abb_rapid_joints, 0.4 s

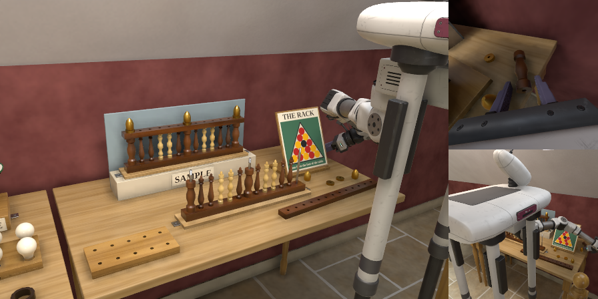R joints 18 86 120 65 127 95 -130, 804 -331 21, 66 52 -55, 62 -78 0, 46. Torso joints 632. Base. Camera -353 861 635, 80 -47 -36, -50 -87 3
MoveAbsJ [17.7,86.3,120.3,64.6,126.9,95.2,-130.0], vmax, fine, tool0;
g_MoveTo 46.4;
Set_torso [632.4];
Set_base [0.0,0.0,0.0];

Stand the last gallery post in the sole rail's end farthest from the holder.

MoveAbsJ [18.0,85.9,120.4,64.1,127.0,94.9,-130.1], vmax, fine, tool0;
g_MoveTo 6.4;
